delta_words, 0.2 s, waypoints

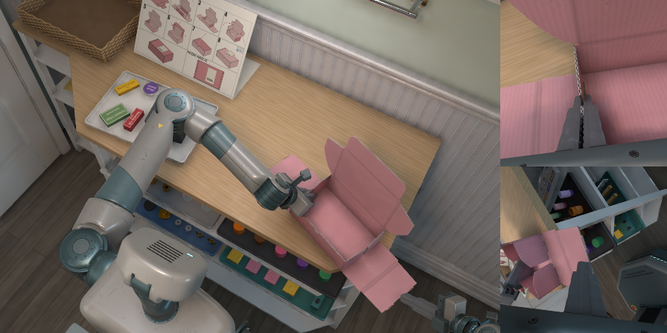R 447 1335 408, -47 65 59, 0 67 -74, 0. L 212 1345 723, 51 76 39, 61 0 -79, 2. Base. Camera 2224, 2 85 52, 100 -2 0

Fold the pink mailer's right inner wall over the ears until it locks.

R right 8 down 51 near 1 tipaway 1 ccw 1 tipright 2 L down 11 near 1 tipaway 0 close 2 B500500500
